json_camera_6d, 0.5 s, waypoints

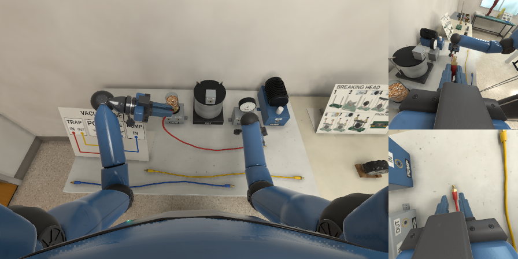R 349 61 928, 50 44 75, 2 86 -51, 28. L -96 -69 672, 94 11 34, 8 86 -51, 14. Base. Camera 897, 0 -51 -86
{"right": {"position": [0.349, 0.061, 0.928], "rotation": [0.866, -0.269, -0.422, 0.017, 0.858, -0.513], "gripper": 0.028}, "left": {"position": [-0.096, -0.069, 0.672], "rotation": [0.342, -0.505, -0.793, 0.085, 0.857, -0.509], "gripper": 0.014}, "base": [0.000, 0.000, 0.000]}

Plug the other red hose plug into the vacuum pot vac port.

{"right": {"position": [0.358, 0.086, 0.969], "rotation": [0.866, -0.248, -0.434, -0.007, 0.863, -0.506], "gripper": 0.028}, "left": {"position": [-0.096, -0.069, 0.671], "rotation": [0.342, -0.504, -0.793, 0.085, 0.857, -0.508], "gripper": 0.000}, "base": [0.000, 0.000, 0.000]}
